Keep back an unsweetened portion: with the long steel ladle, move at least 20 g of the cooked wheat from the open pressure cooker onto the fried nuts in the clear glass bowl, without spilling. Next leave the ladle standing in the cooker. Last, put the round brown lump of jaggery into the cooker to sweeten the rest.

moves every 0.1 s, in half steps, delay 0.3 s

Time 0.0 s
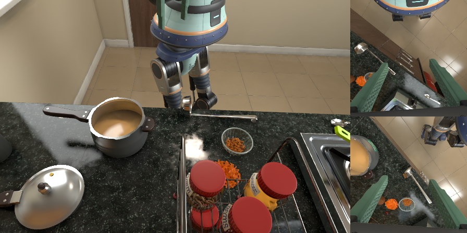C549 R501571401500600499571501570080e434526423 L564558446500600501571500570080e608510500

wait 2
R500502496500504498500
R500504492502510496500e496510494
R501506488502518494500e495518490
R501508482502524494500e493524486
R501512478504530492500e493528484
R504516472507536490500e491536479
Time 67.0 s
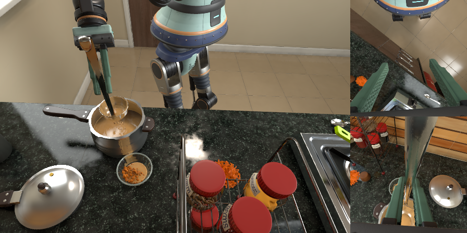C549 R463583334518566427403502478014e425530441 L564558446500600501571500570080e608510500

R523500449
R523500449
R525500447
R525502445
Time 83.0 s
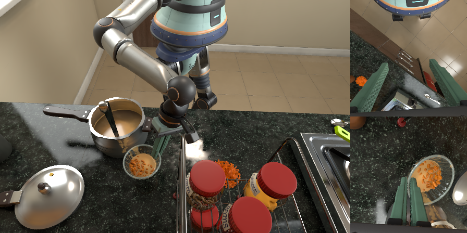C549 R495636328474595482422469446005e459576386 L564558446500600501571500570080e608510500

R590500543500476500500
R588500541500476500500
R588498541500478500500
R588498541500478500500
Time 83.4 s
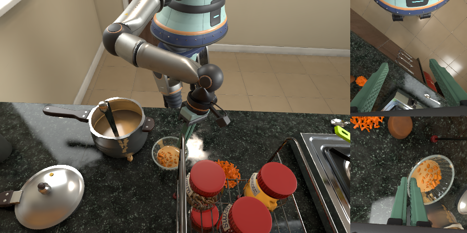C549 R515635337477595478432468434005e467579384 L564558446500600501571500570080e608510500

R588500541500476500500e561506489
R588500541500476500500
R588498541500478500500
R584500539500478500500
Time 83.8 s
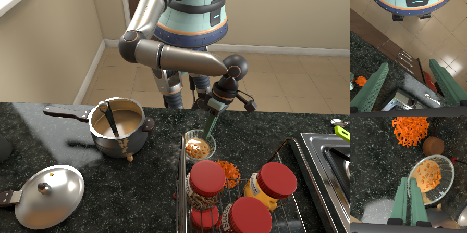C549 R534635346481595474445468423005e479581382 L564558446500600501571500570080e608510500

R580504537498478500500
R570512530498482498500
R553524523500486498500
R531538516500492500500
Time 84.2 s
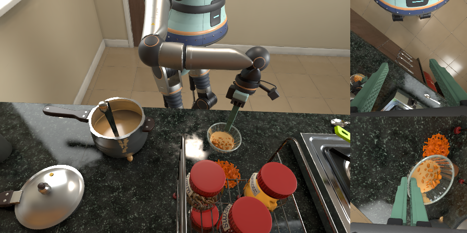C549 R553636355486595471459468414005e493583381 L564558446500600501571500570080e608510500

R516546509500496500500
R506542502
R500536500
R500522500
